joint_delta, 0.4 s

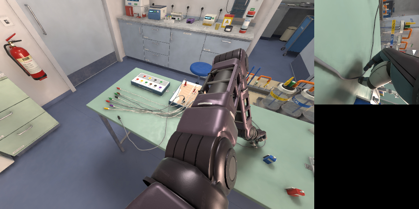R joints -35 101 -88 112 16 -44 169, -178 -532 866, -66 10 -74, -15 -99 0, 9, tips 13 24 104, 13 54 104, 5 37 63, -8 35 54, -18 33 48. Torso joints 693. Base. Head -56 48. Camera 93 -70 1413, 37 -56 -74, -83 -55 0

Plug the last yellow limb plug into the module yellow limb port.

R501554461545452517545499t500500500i499500500m500500500r500499502l500500502 B500500500
